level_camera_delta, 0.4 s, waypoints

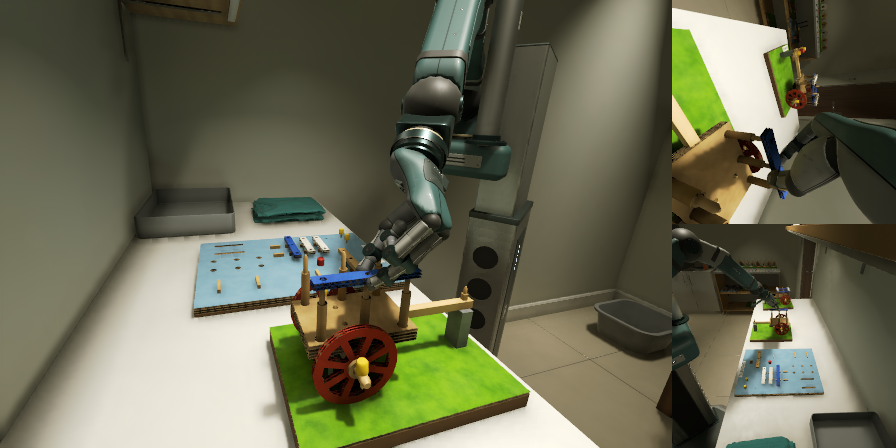R 46 156 326, -61 77 -17, 31 3 -95, 4, tips 15 33 124, 16 59 126, 7 44 63. Base. Camera 326, 1 30 95, 100 -5 0

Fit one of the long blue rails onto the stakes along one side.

R500514500500500500496t500508498i501492498m500500500 B500500500
